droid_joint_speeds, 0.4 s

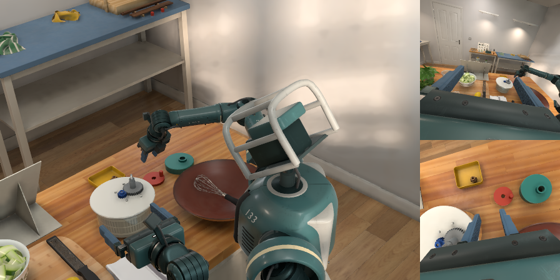R joints 87 83 -85 97 -114 78 62, 470 -544 179, 32 -32 -89, -71 -71 0, 42. L joints 62 53 11 117 -77 80 5, 378 254 568, 62 -78 -7, -78 -62 -4, 110. Torso joints 499. Base. Camera 155 1146 1345, 5 -84 -55, -100 -2 -5

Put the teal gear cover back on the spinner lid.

[-0.26, 0.30, -0.11, -0.22, 0.00, -0.49, -0.13, 0.57, 0.00, 0.00, 0.00, 0.00, 0.00, 0.00, 0.00, 0.00, 0.000, 0.000, 0.000, 0.000]
